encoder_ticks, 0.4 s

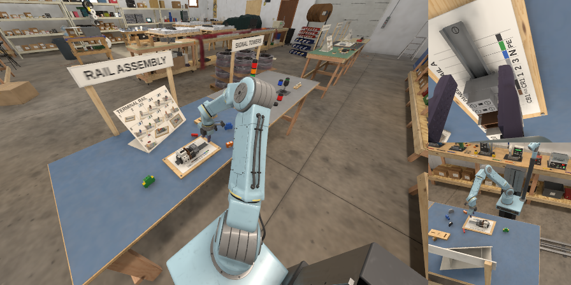R joints 53 39 38 100 -46 60 -108, 520 -236 965, 0 0 -100, -100 0 0, 44. Torso joints 528. Base. Camera 5 133 1522, 58 -46 -67, -62 -78 0
2653,2495,2485,3188,1524,2730,819,44,528,0,0,2048

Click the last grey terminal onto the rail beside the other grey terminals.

2653,2495,2485,3188,1524,2730,819,44,528,0,0,1907
